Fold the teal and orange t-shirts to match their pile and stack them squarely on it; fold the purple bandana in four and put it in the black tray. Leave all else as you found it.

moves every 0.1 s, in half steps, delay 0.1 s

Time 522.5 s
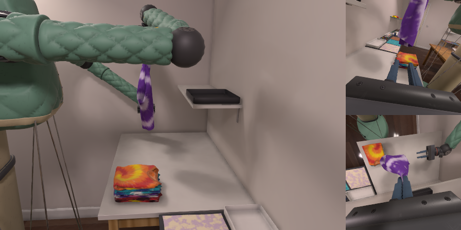C516 R469525564497598517484483597002e503505437 L462608607513517402401500487024e348531679

hold
hold
hold
hold
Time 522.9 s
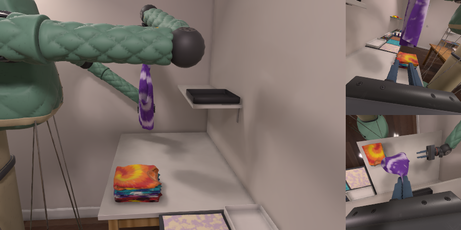C516 R469525564497598517484483597002e503505437 L462608607513517402401500487024e348531679

hold
hold
hold
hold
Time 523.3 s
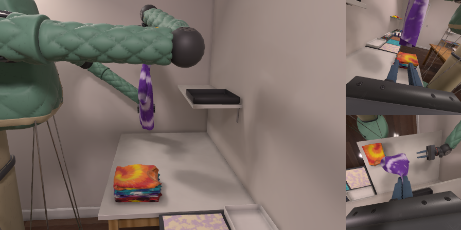C516 R469525564497598517484482597002e503505437 L462608607513517402401500487024e348531679

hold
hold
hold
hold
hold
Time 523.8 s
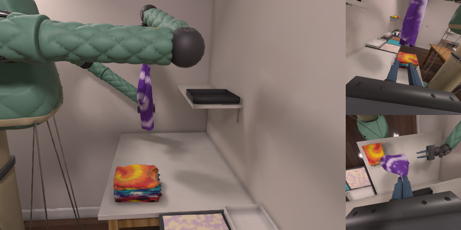C516 R469525564497598517484482597002e503505437 L462608607513517402401500487024e348531679

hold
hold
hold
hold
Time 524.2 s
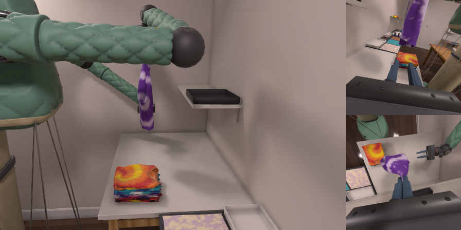C516 R469525564497598517484482597002e503505437 L462608607513517402401500487024e348531679

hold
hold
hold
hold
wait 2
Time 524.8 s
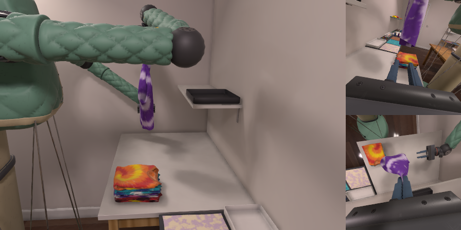C516 R469525564497598517484482597002e503505437 L462608607513517402401500487024e348531679

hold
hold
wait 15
R498496496500502498500 L498496496500500500496
R498496496500504498500 L497496492
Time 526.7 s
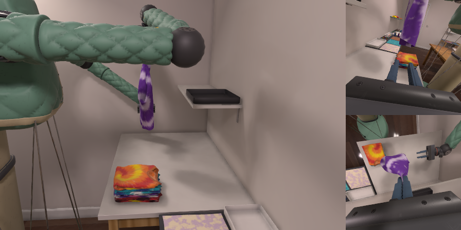C516 R469525564497598517484483597002e503505437 L462608606513517402401500487024e348531679

R498496496500506500500 L499496490
R498498496500508500500 L499496488498500500506
R498498496500510500500 L499496486
R498496496500512500500 L499496484
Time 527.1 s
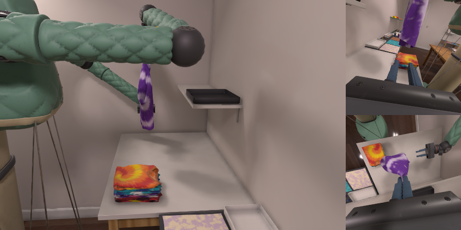C516 R469526564499599517490483598002e503504437 L462607604513516402401500487020e348531679

R496496498500512500500 L501494482e508522495
R496496498500512500500 L501494482498498500500e508526493
R498498496500512500500 L499496482e508524493
R498496496500512500500 L501494484498500498500
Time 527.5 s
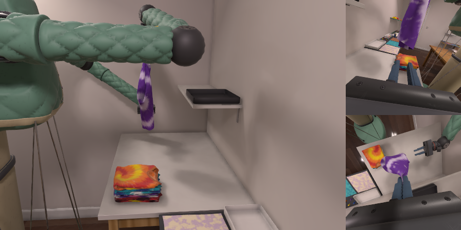C516 R469525564500599517499483599002e503503437 L462607601514515402401500486020e348533679

R498498496500514500500 L501496482
R498496496502514500500 L501496484
R498498496502512500500 L501496484498498500500
R498498496500512500500 L501494482
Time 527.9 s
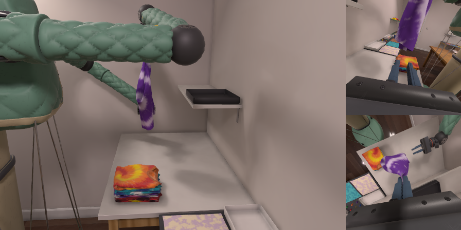C516 R469526564502598517509482598002e503503437 L463607598514514402401500486020e348535678

R496496498500512500500 L501494482498500498500
R496496498500514500500 L499496482498500498500
R498498496500514500500 L499496482e508526493
R498498496500512500500 L501494484498500500500
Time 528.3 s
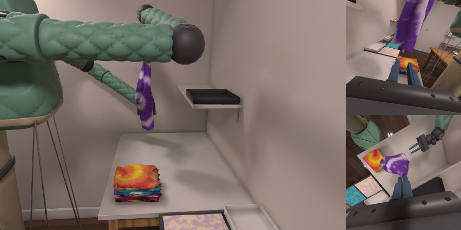C516 R469526564503599517519483597002e503503437 L463606595514512402401500486020e349537678

R498496496500512500500 L501496484
R498496496500514500500 L501494484
R498498496500512500500 L499496484498498500500
R498496496500508500500 L499496486
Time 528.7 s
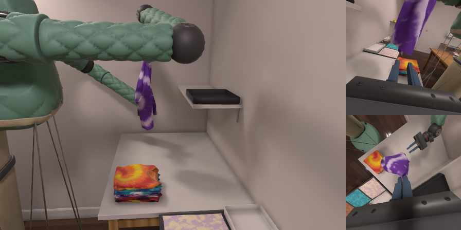C516 R469526564505599516528483595002e503502438 L464606592515511402401500485020e349538677

R498496498500506500500 L499496490e508522493
R498496498500506500500 L499496492e505524492
Re499512510 L498498494e506520494
R496496496
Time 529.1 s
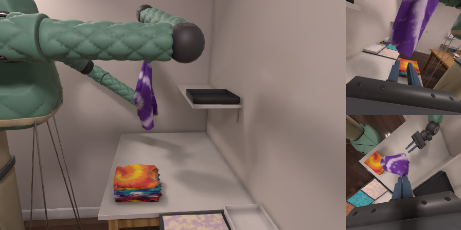C516 R469525564505599516531483594002e503502438 L464606590515510402401500485020e348540677

hold
hold
hold
hold
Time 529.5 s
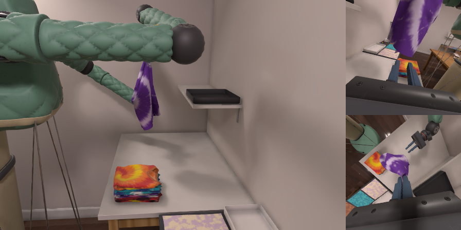C516 R469525564505599516531483594002e503503438 L464606590515511402401500485020e348540677

hold
hold
hold
hold
